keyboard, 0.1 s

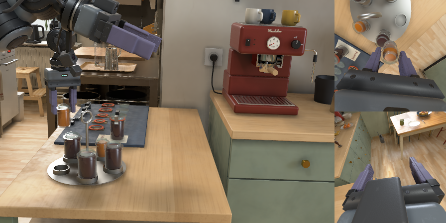R -28 74 669, 93 36 -8, -8 -1 -100, 94. L -301 323 1103, -1 100 1, -87 0 -49, 45. Base. Camera 1302, 1 28 96, 100 -4 0

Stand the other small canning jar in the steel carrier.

L> d2 f14 s17 x5
